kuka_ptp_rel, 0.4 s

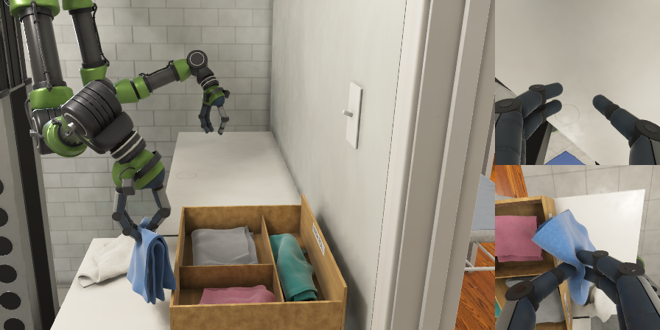R joints 63 16 99 35 -94 126, 365 -638 188, 0 0 -100, -100 0 0, 0, tips 0 -9 144, 12 7 145, -12 9 146. L joints 13 0 111 35 -86 128, 501 248 142, 3 -2 -100, 71 -70 4, 36, tips 0 27 145, 12 -26 147, -12 -26 147. Torso joints 727. Base. Camera 494 -1484 602, 7 94 -32, 100 -7 1

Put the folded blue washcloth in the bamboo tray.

R: PTP_REL {A1 -0.15, A2 -0.16, A3 0.09, A4 -0.06, A5 0.13, A6 0.07}
L: GRIP(36.0)
